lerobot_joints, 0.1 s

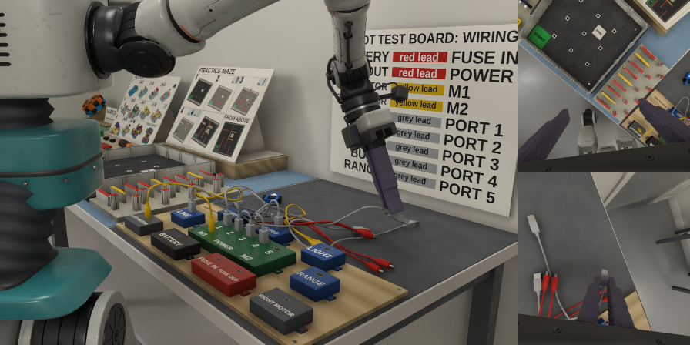R joints 47 125 -80 115 -99 73 -102, 103 -648 94, -30 -29 -91, -93 -13 35, 13. L joints 121 1 -95 69 -59 97 -111, 439 -43 330, 0 0 -100, 0 -100 0, 128. Torso joints 337. Base. Camera -709 -447 364, 97 4 -25, 4 -100 0
{"right_j1.pos": 46.8, "right_j2.pos": 124.5, "right_j3.pos": -79.8, "right_j4.pos": 115.4, "right_j5.pos": -99.3, "right_j6.pos": 72.8, "right_j7.pos": -101.6, "right_grip.pos": 10, "left_j1.pos": 121.5, "left_j2.pos": 1.1, "left_j3.pos": -94.7, "left_j4.pos": 69.2, "left_j5.pos": -59.1, "left_j6.pos": 97.4, "left_j7.pos": -111.1, "left_grip.pos": 100, "t1.pos": 336.8, "forward.pos": 0.0, "left.pos": 0.0, "turn_left.pos": 0.0}

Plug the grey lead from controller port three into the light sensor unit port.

{"right_j1.pos": 46.3, "right_j2.pos": 122.8, "right_j3.pos": -79.4, "right_j4.pos": 109.4, "right_j5.pos": -88.4, "right_j6.pos": 76.8, "right_j7.pos": -116.7, "right_grip.pos": 0, "left_j1.pos": 121.5, "left_j2.pos": 1.1, "left_j3.pos": -94.7, "left_j4.pos": 69.2, "left_j5.pos": -59.1, "left_j6.pos": 97.4, "left_j7.pos": -111.1, "left_grip.pos": 100, "t1.pos": 336.8, "forward.pos": 0.0, "left.pos": 0.0, "turn_left.pos": 0.0}
